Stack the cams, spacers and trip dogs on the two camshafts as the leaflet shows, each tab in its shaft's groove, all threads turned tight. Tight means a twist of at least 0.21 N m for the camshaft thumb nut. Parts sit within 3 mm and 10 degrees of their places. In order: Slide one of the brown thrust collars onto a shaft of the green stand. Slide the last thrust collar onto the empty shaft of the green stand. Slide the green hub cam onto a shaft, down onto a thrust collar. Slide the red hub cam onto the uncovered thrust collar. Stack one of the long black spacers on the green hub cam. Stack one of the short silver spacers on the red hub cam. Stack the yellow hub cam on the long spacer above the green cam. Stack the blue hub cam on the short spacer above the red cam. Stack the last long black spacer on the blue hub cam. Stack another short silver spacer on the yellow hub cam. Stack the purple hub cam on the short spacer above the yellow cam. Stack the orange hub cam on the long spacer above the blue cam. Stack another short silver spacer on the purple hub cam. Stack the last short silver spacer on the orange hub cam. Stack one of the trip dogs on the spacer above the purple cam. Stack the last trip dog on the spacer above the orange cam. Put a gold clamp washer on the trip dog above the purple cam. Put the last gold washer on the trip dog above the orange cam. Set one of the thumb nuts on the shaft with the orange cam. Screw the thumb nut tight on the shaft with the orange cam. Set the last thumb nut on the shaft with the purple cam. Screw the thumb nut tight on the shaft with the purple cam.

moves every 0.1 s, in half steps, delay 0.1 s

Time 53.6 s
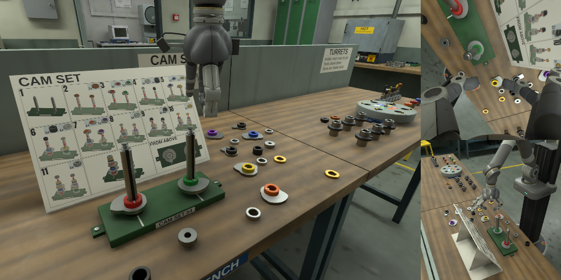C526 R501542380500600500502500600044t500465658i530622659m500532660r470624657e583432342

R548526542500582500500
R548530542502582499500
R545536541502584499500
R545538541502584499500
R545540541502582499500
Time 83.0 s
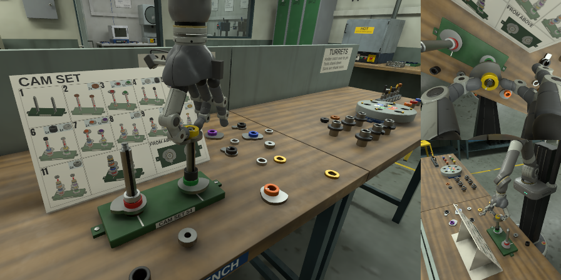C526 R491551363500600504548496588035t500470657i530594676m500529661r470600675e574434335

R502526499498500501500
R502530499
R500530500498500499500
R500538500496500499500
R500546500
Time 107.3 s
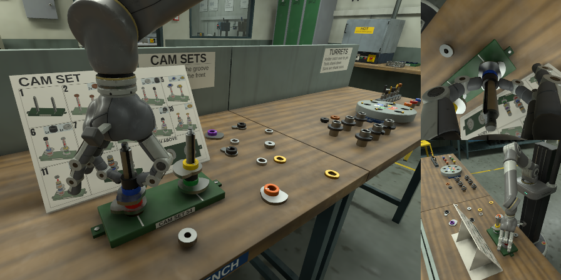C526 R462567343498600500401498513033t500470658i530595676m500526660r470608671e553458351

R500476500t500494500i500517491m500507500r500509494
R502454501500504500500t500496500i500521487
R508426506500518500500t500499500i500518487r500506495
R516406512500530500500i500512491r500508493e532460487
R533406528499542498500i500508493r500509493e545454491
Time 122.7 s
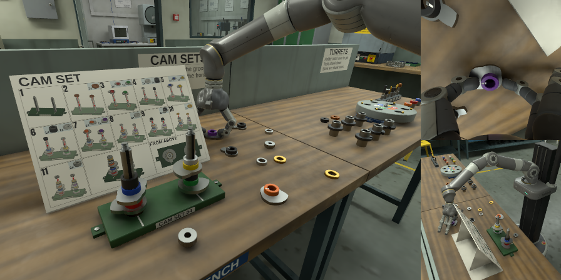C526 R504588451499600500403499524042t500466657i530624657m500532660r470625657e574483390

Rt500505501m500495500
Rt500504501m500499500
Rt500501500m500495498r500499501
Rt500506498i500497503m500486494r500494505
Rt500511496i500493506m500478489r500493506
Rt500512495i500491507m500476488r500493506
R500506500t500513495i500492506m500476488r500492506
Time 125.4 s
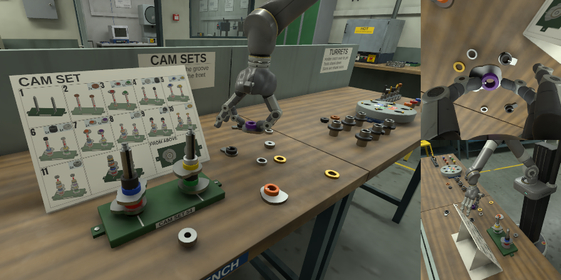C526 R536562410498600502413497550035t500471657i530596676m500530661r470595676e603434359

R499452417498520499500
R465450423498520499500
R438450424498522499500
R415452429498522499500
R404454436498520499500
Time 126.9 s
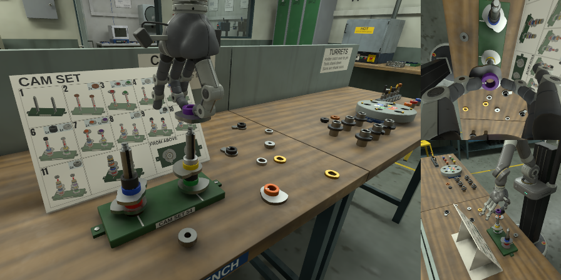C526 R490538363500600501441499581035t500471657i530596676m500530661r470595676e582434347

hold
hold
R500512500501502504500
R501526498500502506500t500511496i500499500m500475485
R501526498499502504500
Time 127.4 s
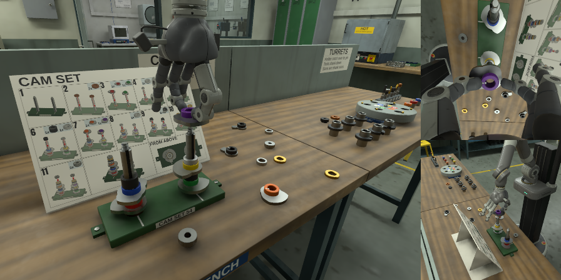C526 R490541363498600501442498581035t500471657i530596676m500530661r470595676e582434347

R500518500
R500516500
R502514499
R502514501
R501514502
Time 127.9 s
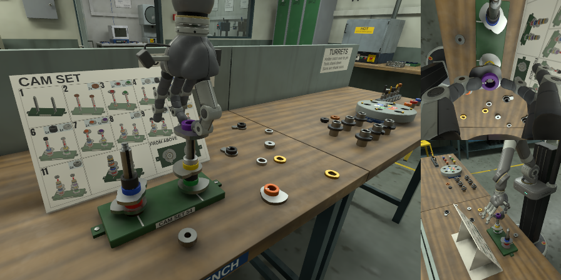C526 R490546363496600501442497582035t500471657i530595676m500530661r470595676e581435348

R500516500
R502518499
R502522499
R500526500
R500530500499500498500
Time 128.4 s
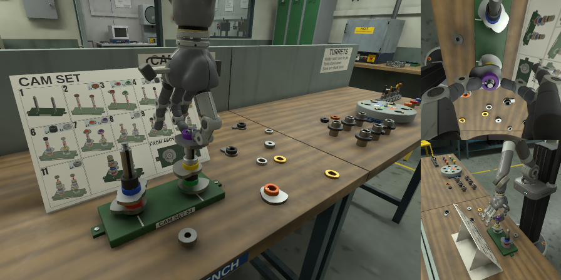C526 R490552363496600501442497582035t500471657i530595676m500530661r470595676e579437350

R500528500
R500524500501500498500
R502520499
R500514500
R500508500
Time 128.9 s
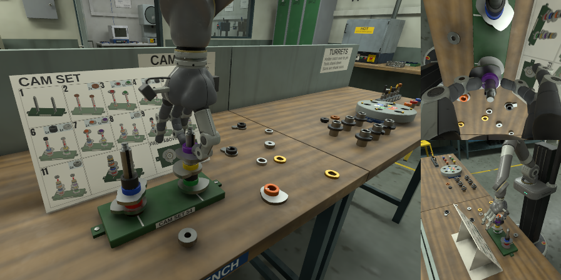C526 R490560363498600502442498582035t500471657i530595676m500530661r470595676e575440351

R502504499
R502504499499500498500
hold
hold
hold
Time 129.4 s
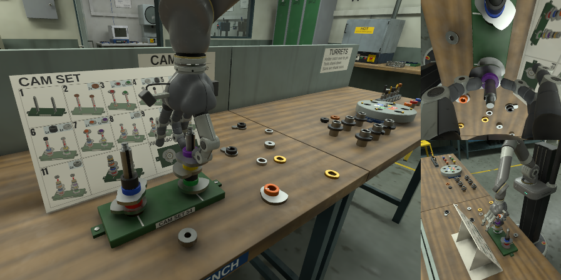C526 R490561363499600501442498582036t500471657i530595676m500530661r470595676e575440352

R500502500t500506498m500486493
Rt500499500m500499500
Rt500498500m500501500
R500500500t500497500m500503500
R500498500t500497500m500504500
hold
R500496500i500502499r500502499
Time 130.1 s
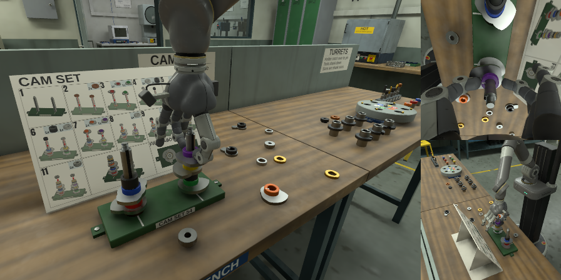C526 R490561363499600501442498582042t500467657i530595676m500533661r470595676e575440352

R502494499t500499501i500515492m500500499r500515492
R513490500t500499501i500520489m500499499r500520489
R527488500500504500500t500499501i500519488r500519488
R546492501500526500500i500515489r500515489e535476490
R561500503500552500500i500510492r500510492
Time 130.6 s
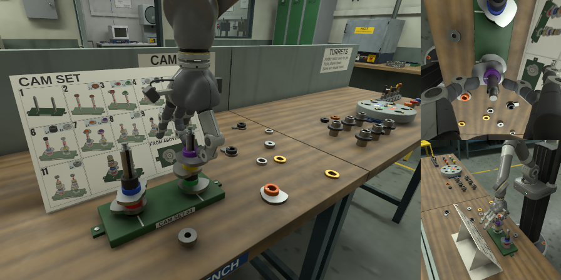C526 R496559363499600502449498586044t500466658i530617663m500533660r470618663e579437350

R564506504500568500500i500507494
R559508502500578500500r500503497
R554510501498582501500r500502498
R552510501498582501500
R551510502499582498500
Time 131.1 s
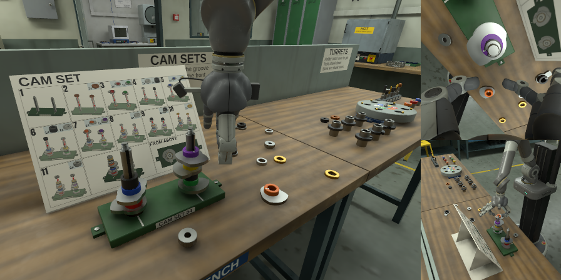C526 R511561364499600502513499599044t500466658i530624657m500533660r470624657e587430342

R548512501499582498500
R546512501499582498500
R546512501500582500500
R546514501500582500500
R546516499499580498500
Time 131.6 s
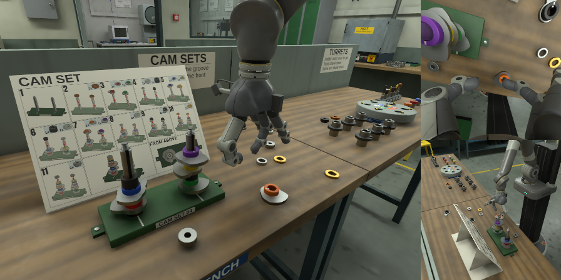C526 R524564364501600501580499559044t500466658i530624657m500533660r470624657e590427335

R548520501499580498500e510496493
R548526501500580500500e509498495
R546536501502576499500
R540542501502568499500
R525544501500546500500
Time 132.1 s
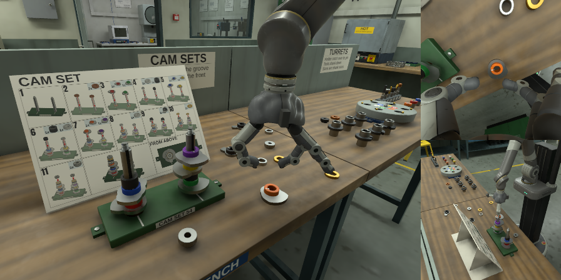C526 R537572364501600500599499488044t500466658i530624657m500533660r470624657e591427334

R511538501500524500500
R504524501
hold
R501500498500500500500
hold
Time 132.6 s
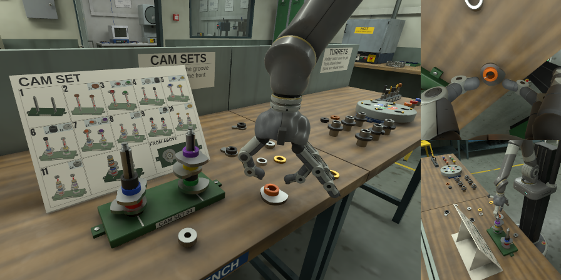C526 R539579364501600500596499471044t500466658i530624657m500533660r470624657e587428336

R500502500
R500516500
R502532499
R502538499e468516511
R502534499e466514506
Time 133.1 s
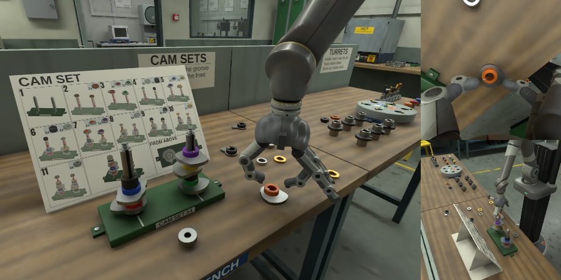C526 R540584364501600499596499471044t500466658i530624657m500533660r470624657e583431339

R500524500e475512501
R501514502e485508498
R500508500
Rt500499501
R502506499
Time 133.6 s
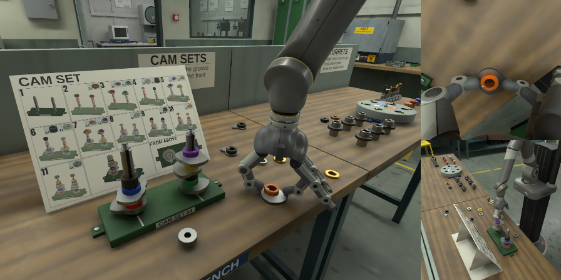C526 R540588364501600500596499471043t500466657i530624657m500533659r470624657e579432338

Rm500500502
Rt500504501m500497501
Rt500505501m500496501
R500506500t500505501
Rt500499501m500496501
Rm500496501
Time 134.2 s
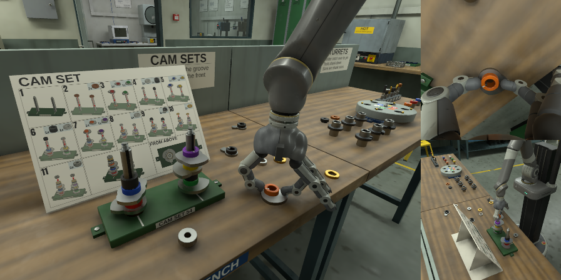C526 R539588364501600500596499471036t500469657i530624657m500528659r470624657e579432338

Rm500496501
Rm500496501
Rm500496501
Rm500496501
Rt500505499i500498502m500494498r500498502
Rt500511497i500493506m500486494r500493506
Rt500515495i500493506m500480490
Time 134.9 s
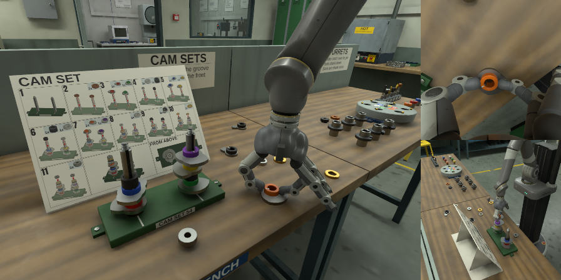C526 R540588364501600500596499471030t500469656i530622659m500523659r470622659e579432338

Ri500492506r500492506
Rt500514495i500492506m500479489r500492506
Ri500492506r500492506
Ri500492505r500492505
Ri500492505r500492505
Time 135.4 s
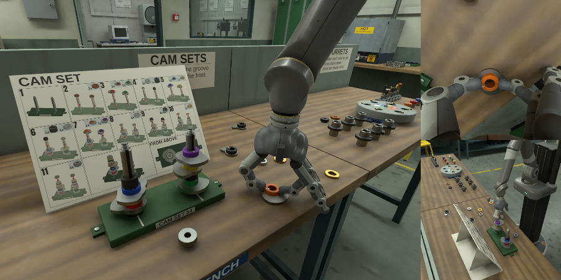C526 R540588364501600500596499471029t500471656i530610668m500523659r470610668e579432338

Ri500492505r500492505
Ri500492505r500492505
R498502501i500492505m500478489r500493504
R498492499
R493478498500498500500
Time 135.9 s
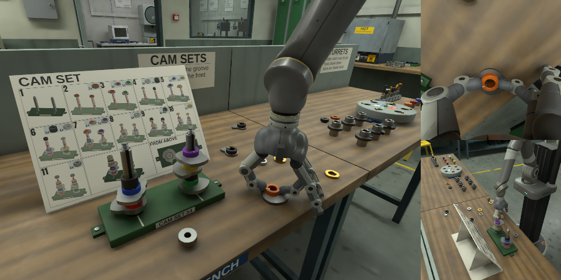C526 R540587364502600500596498471028t500471657i530604672m500523659r470599675e580432338

R485458490500492500500
R476440482500484500500i500497501r500498501
R463426473500470500500
R453418468498458501500i500498501
R448416463498448501500i500496502
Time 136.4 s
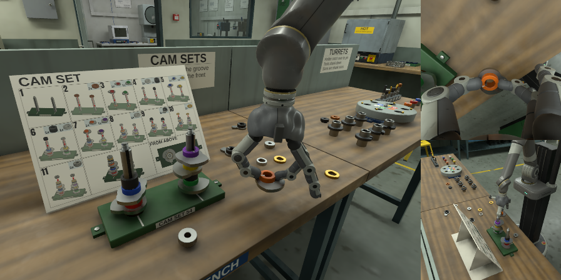C526 R532570358502600500600498493028t500471657i530599674m500523659r470597676e588426329

R445416462500440500500
R443418462500436500500
R445422462498434501500
R446426464498434501500
R444430466500434500500
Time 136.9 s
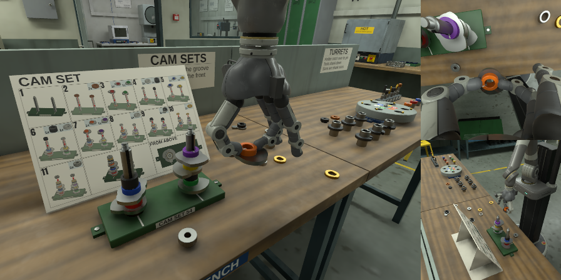C526 R515546347501600501582498557028t500471657i530596676m500523659r470597676e594423323

R435434471500434500500
R426440476500434500500
R418452482498434499500
R413464488498436499500
R418478497500446500500
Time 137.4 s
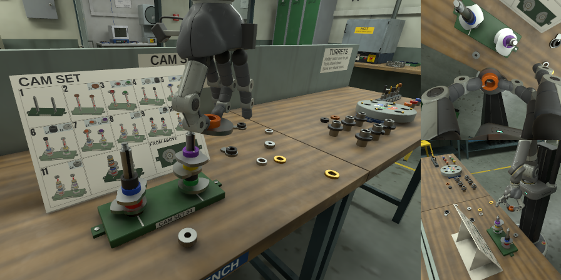C526 R493533341501600501533498594028t500471657i530596676m500523659r470597676e585427326

R427486500501456502500
R440494503499466502500e458524527
R447498505499472502500e462524526
R440502507501472502500
R429504506500470500500
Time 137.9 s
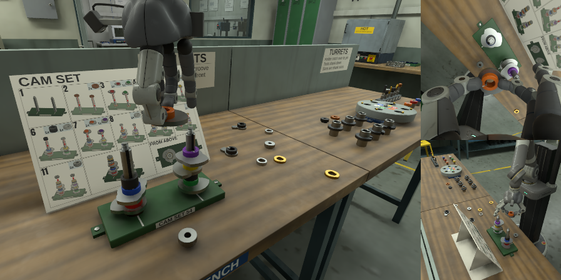C526 R477532342500600502504498600028t500471657i530596676m500523659r470597676e571434332

R425510507500474500500
R431518507501482502500
R456522505501490502500
R478524502
R492516502
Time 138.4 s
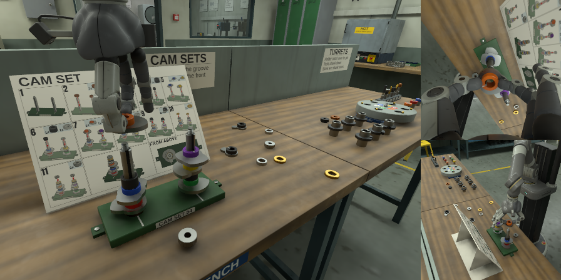C526 R462538344501600502488498599028t500471657i530596676m500523659r470597676e558445336

hold
hold
hold
R502512499497502497500
R502526499496502493500
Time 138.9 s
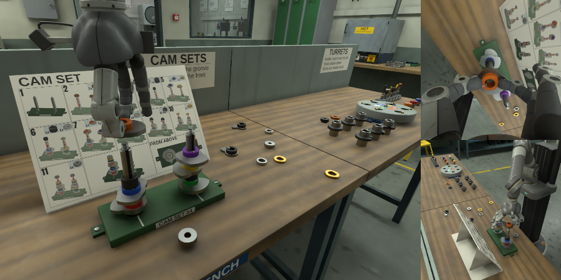C526 R462539344501600501489499599028t500471657i530596676m500523659r470597676e557446336

R501526502
R500520500
R502514499
R502514499
R500514500
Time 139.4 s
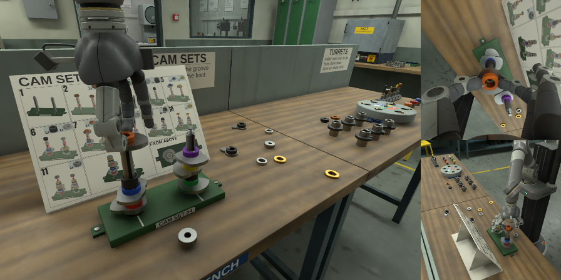C526 R462546344503600500489501599028t500471657i530596676m500523659r470597676e555448337

R500514500
R502514499
R502518499
R500524500
R500528500501500502500
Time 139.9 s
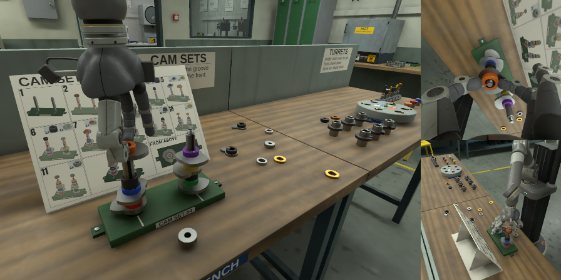C526 R462551344503600500489500599028t500471657i530596676m500523659r470597676e553450338

R500528500
R502526499501500504500
R502526499
R502520499
R500514500502500501500
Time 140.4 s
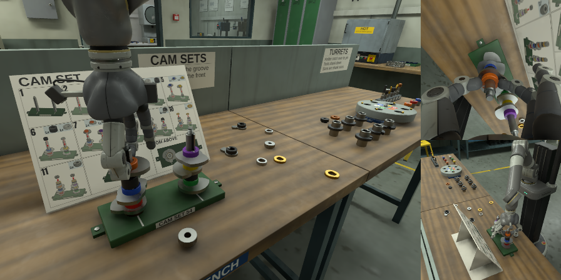C526 R462559344501600500489500599028t500471657i530596676m500523659r470597676e552451338

R500510500
R502506499501500502500
R500504500
R500500500
hold
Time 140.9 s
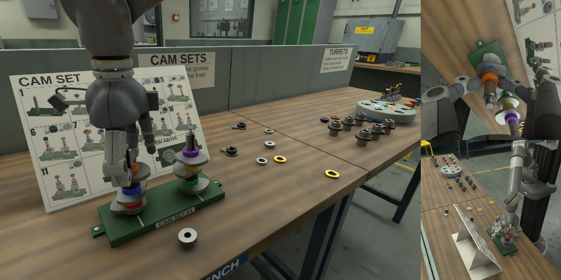C526 R462561344500600501489499599028t500471657i530596676m500523659r470597676e552451338

hold
R501500502t500510497i500499500m500483492
R500502500t500503499m500494498
R500500500t500499500i500501500m500501500
Rt500498500i500501500m500502500
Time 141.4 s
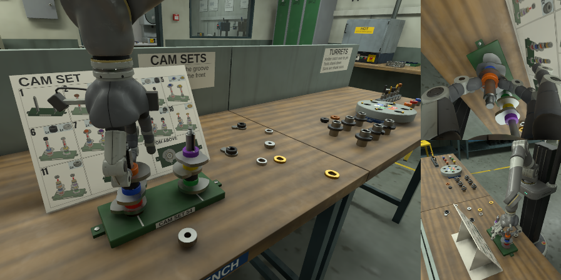C526 R462561344500600501489499599032t500470657i530596676m500525660r470597676e552451338

R502498499t500497500m500502500
Rt500496500m500503499
R500496500t500494500i500514492m500508500r500513492
R501492502t500497500i500521487m500507500r500517490
R501476502t500499501i500520487m500504501r500516490e507494504
R505456503i500515489r500515489e516486504
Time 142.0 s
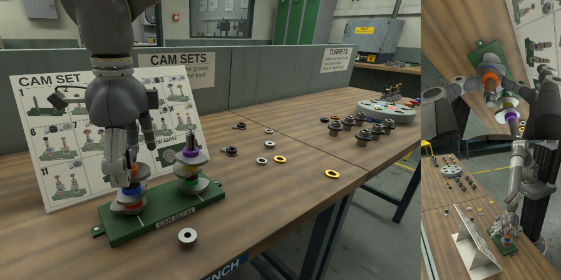C526 R462560344500600501489499599044t500465657i530611667m500532660r470610668e553450338

R518430513i500509492r500512491
R537412527i500506495
R563422544500498500500r500504496
R587448562r500502498
R600476573499498498500
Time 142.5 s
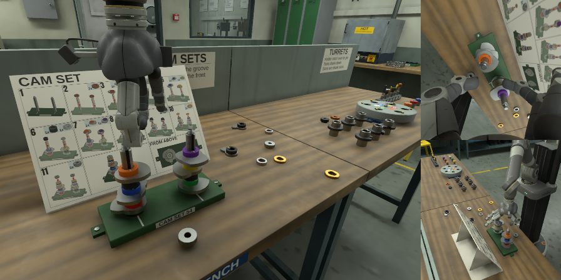C526 R473541351499600502489498599044t500465658i530624657m500533660r470623658e568438339

R605496576499496498500
R605512576
R603524576499498498500
R601538575499498498500
R596550572499498498500
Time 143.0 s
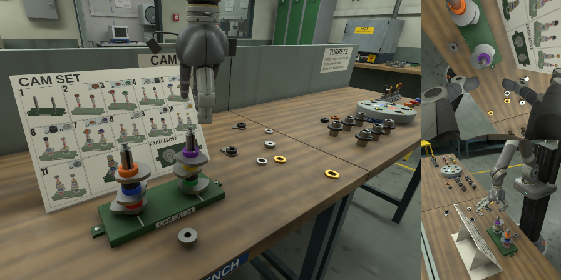C526 R501543373499600501486499599044t500465658i530624657m500533660r470625657e586430340

R592562567500498500500
R587570562500496500500e524504533
R584576561
R585578563502498499500
R581578558
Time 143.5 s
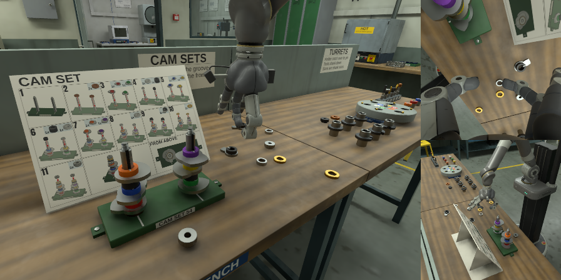C526 R529564393500600501483499598044t500465658i530624657m500533660r470625657e592432349

R571572552
R550562537
R531546520
R513524509
hold
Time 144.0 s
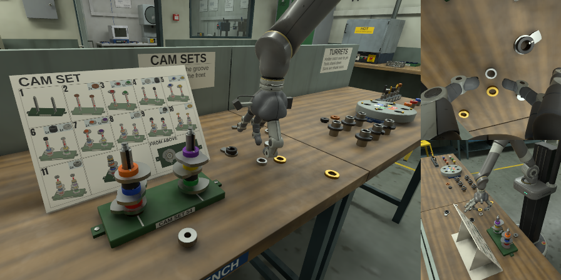C526 R541578401500600501483499598044t500465658i530624657m500533660r470625657e592436358

hold
R500498500500498500500
hold
hold
R500514500
